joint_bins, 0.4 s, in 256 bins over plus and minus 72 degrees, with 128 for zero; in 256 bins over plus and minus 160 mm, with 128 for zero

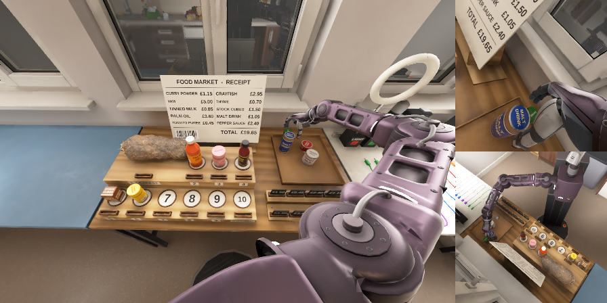R joints 62 86 -82 72 106 -34 -18, 444 -555 146, 0 0 -100, 100 -7 0, 69, tips 13 -2 105, 20 80 105, 6 80 105, -8 33 55, -18 32 50. Torso joints 722. Base. Head -28 51. Camera 118 -40 638, 56 -29 -77, -47 -88 0

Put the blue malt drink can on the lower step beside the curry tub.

128 128 128 129 127 128 129 218 128 128 128 128 128 128 128 128 128 128 128 128 128 128 128 128 128 128 128 128 128
